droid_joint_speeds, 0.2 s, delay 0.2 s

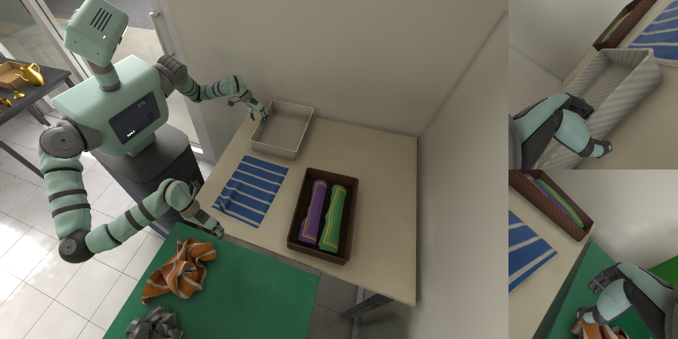R joints 60 47 -52 114 60 -101 101, 544 -127 81, 5 0 -100, 100 0 5, 34, tips 13 16 105, 17 63 105, 3 63 105. L joints -13 29 33 135 67 -93 37, 344 441 58, 7 1 -100, -98 -21 -7, 42, tips 13 -12 105, 18 -66 105, 3 -67 105. Torso joints 176. Base. Camera 881 -292 838, -39 47 -79, 82 56 -7

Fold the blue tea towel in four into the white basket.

[0.00, -0.07, -0.04, 0.08, 0.00, -0.10, 0.07, 0.46, 0.000, 0.000, 0.000, 0.000, 0.000, 0.000, 0.000, 0.000, 0.000, 0.13, 0.42, 0.09, 0.12, 0.45, -0.37, 0.46, 0.54, 0.000, 0.000, 0.000, 0.000, 0.005, 0.003, 0.000, 0.005, 0.002, 0.000, 0.000, 0.000, 0.00]
